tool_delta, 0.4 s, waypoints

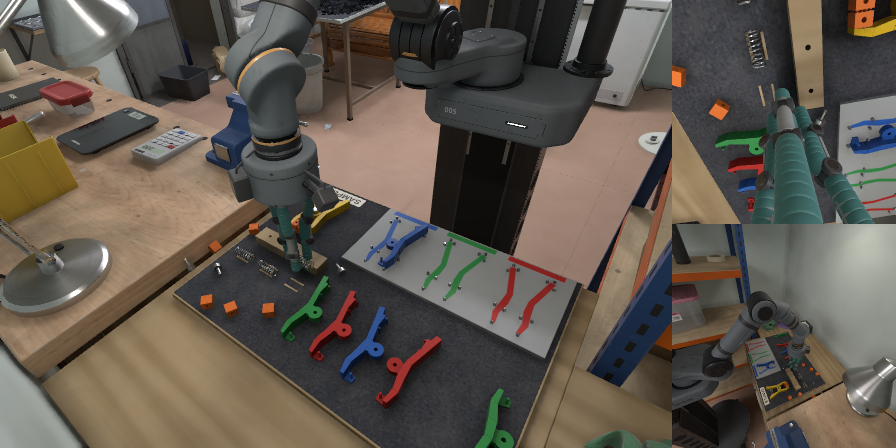R -94 463 467, 0 100 -1, 7 1 100, 18. Base. Camera 529, -4 65 76, 100 7 0

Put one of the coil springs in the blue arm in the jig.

R366588484499499507491 B500500500
